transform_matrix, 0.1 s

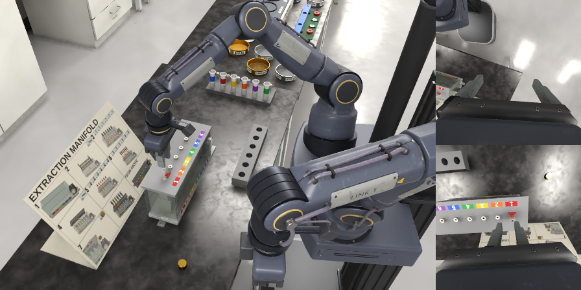R 548 11 234, 0 0 -100, 23 97 0, 26. L 281 451 431, 0 0 -100, 0 100 0, 110. Base. Camera 334 807 1115, 5 -70 -71, -100 -8 0
right matrix: -0.973 0.231 0.001 0.548 0.231 0.973 -0.002 0.011 -0.001 -0.002 -1.000 0.234; gripper: 0.026
left matrix: -1.000 0.000 -0.002 0.281 0.000 1.000 -0.001 0.451 0.002 -0.001 -1.000 0.431; gripper: 0.110
base: 0.000 0.000 0.000

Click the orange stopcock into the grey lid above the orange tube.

right matrix: -0.991 0.137 0.000 0.539 0.137 0.991 -0.003 -0.032 0.000 -0.003 -1.000 0.246; gripper: 0.029
left matrix: -1.000 0.000 -0.002 0.281 0.000 1.000 0.001 0.450 0.002 0.001 -1.000 0.431
